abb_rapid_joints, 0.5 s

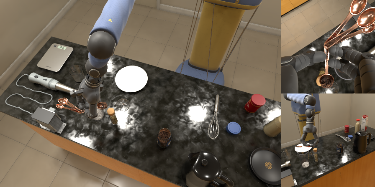R joints 99 21 -112 35 -71 -1 -127, 1147 -457 235, 32 -28 -91, -61 -79 2, 4, tips 0 -16 159, 15 11 160, -15 10 161. Torso joints 871. Camera 1410 -52 1032, -46 -22 -86, -37 93 -4
MoveAbsJ [98.7,21.4,-111.8,35.3,-71.3,-1.1,-126.8], vmax, fine, tool0;
g_MoveTo 3.7;
Set_thumb [0.0,-15.8,159.3];
Set_index [15.2,10.6,160.3];
Set_middle [-15.2,10.2,160.7];
Set_torso [871.2];

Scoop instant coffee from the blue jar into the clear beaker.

MoveAbsJ [98.8,24.6,-112.6,34.7,-70.9,-4.5,-122.6], vmax, fine, tool0;
g_MoveTo 0.0;
Set_thumb [0.0,-12.6,157.6];
Set_index [15.2,6.0,157.7];
Set_middle [-15.2,7.8,159.2];
